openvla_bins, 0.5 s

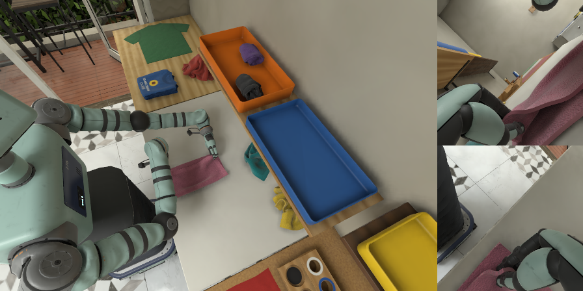R -248 134 952, 19 88 43, -29 -37 88, 0, tips 10 32 105, 19 42 105, 4 42 106. L -24 54 1002, 22 87 44, -39 -34 86, 0, tips 17 -37 103, 14 -48 105, 4 -41 102. Base. Camera 1696, 1 -51 -86

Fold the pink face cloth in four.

126 124 124 128 128 128 0 128 128 128 128 128 128 128 128 128 128 124 124 128 129 130 0 128 128 128 128 128 128 128 128 128 128 128 128
